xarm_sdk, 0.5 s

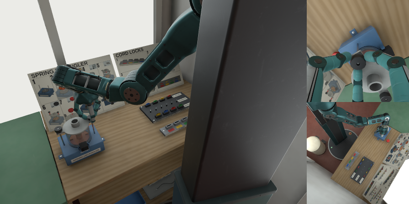R 351 355 163, -1 0 -100, -72 69 1, 29, tips 0 -23 152, 20 11 153, -20 12 152. Base. Camera -381 247 759, 78 -18 -60, -23 -97 0
arm.set_servo_cartesian([351.1, 355.4, 163.0, 179.5, -0.2, -133.6])
arm.set_gripper_position(166)
arm.move_thumb(0.0, -22.5, 152.2)
arm.move_index(19.7, 11.4, 153.0)
arm.move_middle(-19.9, 11.5, 152.5)
base.move(0.0, 0.0, 0.0)

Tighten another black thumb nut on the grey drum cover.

arm.set_servo_cartesian([349.9, 354.6, 162.9, 179.7, 0.0, -71.1])
arm.set_gripper_position(188)
arm.move_thumb(0.0, -24.9, 152.3)
arm.move_index(20.4, 12.2, 152.0)
arm.move_middle(-21.3, 12.3, 152.6)
base.move(0.2, 0.0, 0.0)
